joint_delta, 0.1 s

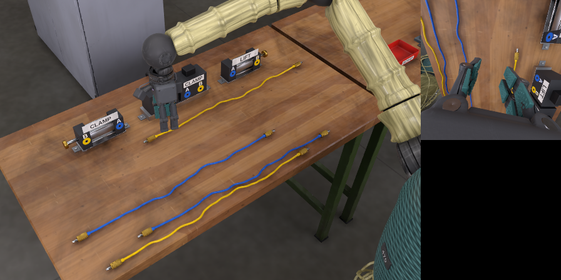R joints 141 48 36 95 -58 -78 8, 750 -392 169, -1 1 -100, 35 -94 -1, 50. Torso joints 508. Camera 617 561 1069, 0 -69 -72, -100 -1 1

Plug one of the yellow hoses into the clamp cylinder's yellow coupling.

R458516501463470514396500 T498
